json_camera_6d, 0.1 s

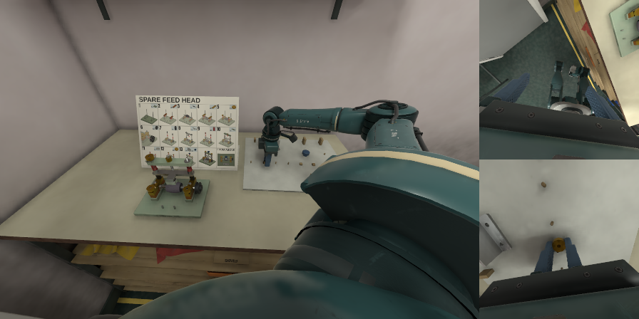R 119 8 699, -1 76 65, 0 65 -76, 23. L -316 120 101, 0 77 64, 74 -43 51, 110. Base. Head -42 40. Camera 1321, 0 -77 -64
{"right": {"position": [0.119, 0.008, 0.699], "rotation": [1.000, 0.003, 0.008, 0.005, 0.653, -0.757], "gripper": 0.023}, "left": {"position": [-0.316, 0.120, 0.101], "rotation": [-0.672, -0.476, 0.567, 0.741, -0.433, 0.514], "gripper": 0.110}, "base": [0.000, 0.000, 0.000], "head": [-0.735, 0.697]}

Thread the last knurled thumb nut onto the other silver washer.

{"right": {"position": [0.110, -0.006, 0.681], "rotation": [0.999, -0.026, 0.043, 0.049, 0.653, -0.756], "gripper": 0.000}, "left": {"position": [-0.316, 0.120, 0.101], "rotation": [-0.672, -0.476, 0.567, 0.741, -0.433, 0.514], "gripper": 0.110}, "base": [0.000, 0.000, 0.000], "head": [-0.732, 0.698]}
